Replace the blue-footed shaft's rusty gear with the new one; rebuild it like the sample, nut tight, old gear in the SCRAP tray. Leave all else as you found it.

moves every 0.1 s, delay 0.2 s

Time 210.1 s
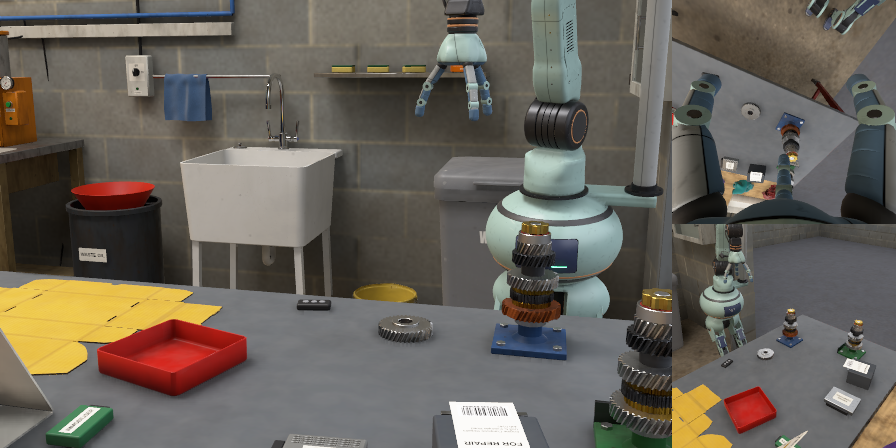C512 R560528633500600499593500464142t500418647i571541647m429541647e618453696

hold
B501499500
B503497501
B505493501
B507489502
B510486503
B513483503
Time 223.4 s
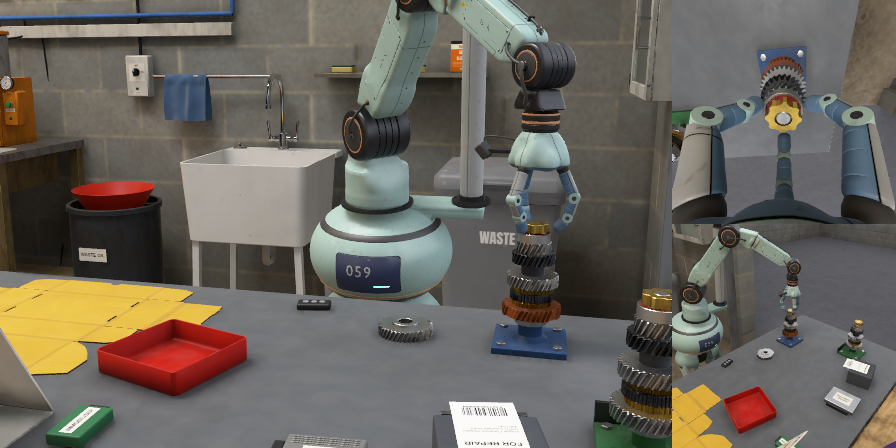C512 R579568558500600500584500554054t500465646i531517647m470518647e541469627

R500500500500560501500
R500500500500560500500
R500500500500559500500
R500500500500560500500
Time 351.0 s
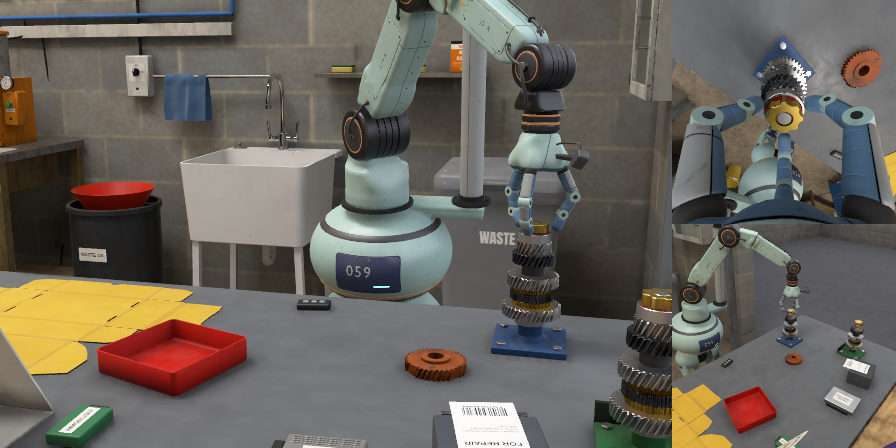C512 R579568558500600500400500504054t500465647i531517646m470518646e541469627

R500500500501441500500
R500500499500441500500
R500500500500441500500
R500500500500442500500
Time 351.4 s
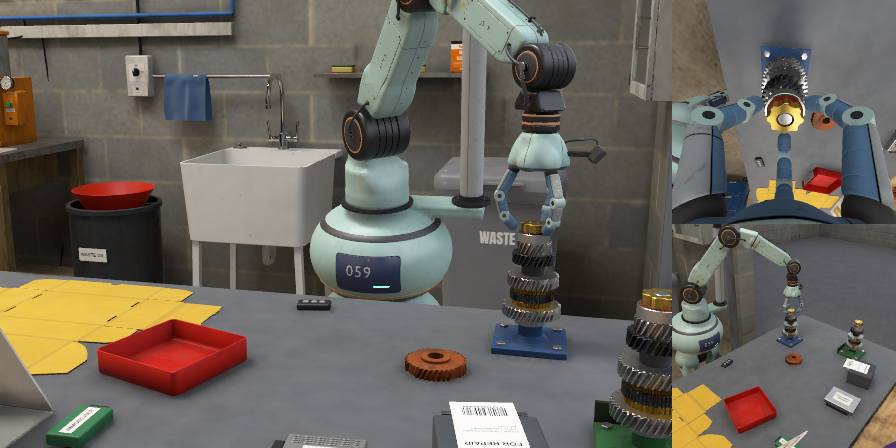C512 R579568558500600500441500419054t500465647i531517646m470518646e541469627

R500500500500442500500
R500500500500441500500
R500500500501441500500
R500500500501441500500
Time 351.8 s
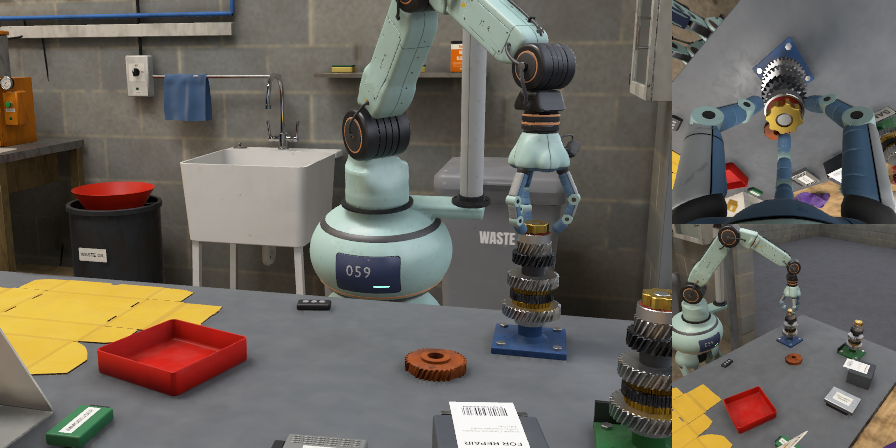C512 R579568558500600499524499403054t500465647i531517646m470518646e541469627

R500500500500442500500
R500500500500441500500
R500500500500441500500
R500500500500442500500
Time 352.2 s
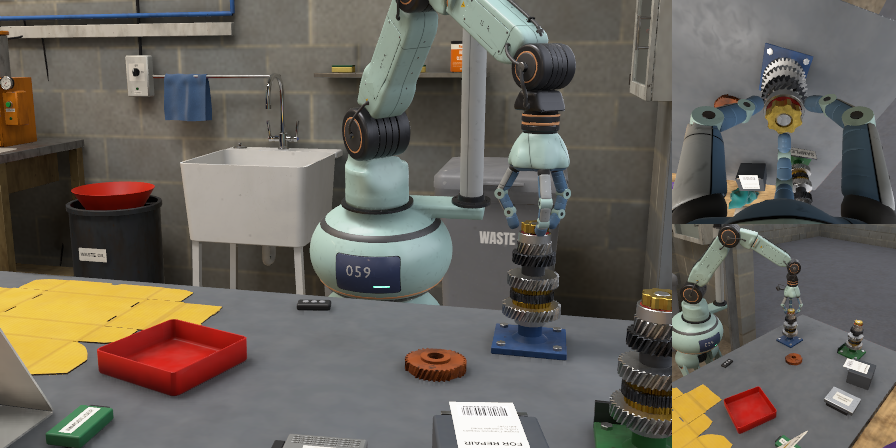C512 R579568558500600500590500456054t500465647i531517646m470518646e541469627

R500500500500441500500
R500500500500441500500
R500500500500441500500t500510500i492495500m507495501
R500500500500441500500t500512500i490494500m509494501
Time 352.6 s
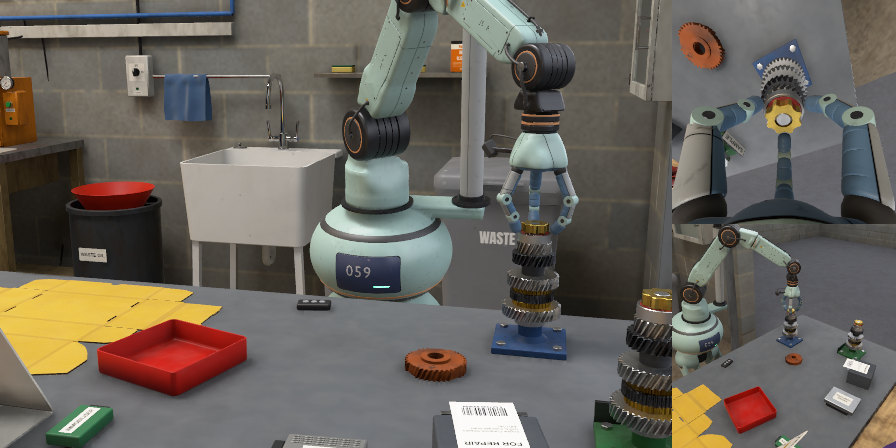C512 R579568558500600500591500541054t500465647i531517646m470518646e541469627

R500500500500450500500t500508500i490495500m510494500
R500500500500473500500t500500499i495498500m505497500
Rt500506498i496497498m507498497
R500500501500499500500t500518493i481488490m521490490
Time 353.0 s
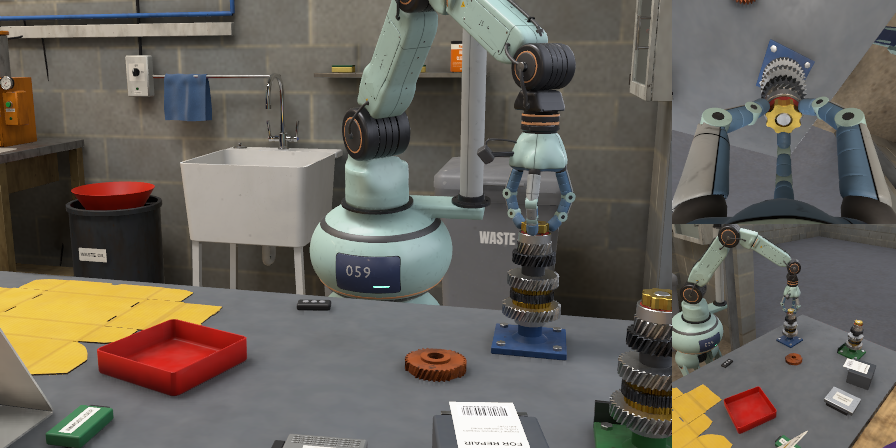C512 R579568558500600500531500595038t500473647i523513647m475513647e541469627

Rt500529486i470481479m533483479
Rt500531483i466479475m537481474
R500499501500508500500t500529485i468480477m535483477
R500499501500528500500t500528485i468480478m534484478
